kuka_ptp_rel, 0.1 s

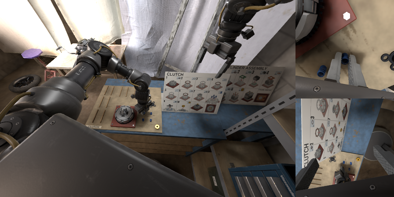R joints 134 -5 -139 73 -49 56 -145, 591 -66 402, 0 0 -100, -71 -70 0, 110. L joints 87 27 -121 110 -60 -13 55, 443 207 33, 1 0 -100, 91 -42 0, 14. Torso joints 783. Base. Head 24 52. Camera 119 31 672, 56 25 -79, 41 -91 0

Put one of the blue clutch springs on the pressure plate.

L: PTP_REL {A1 1.11, A2 0.28, A3 0.44, A4 1.11, A5 -0.82, A6 0.68, A7 0.82}
L: GRIP(0.3)
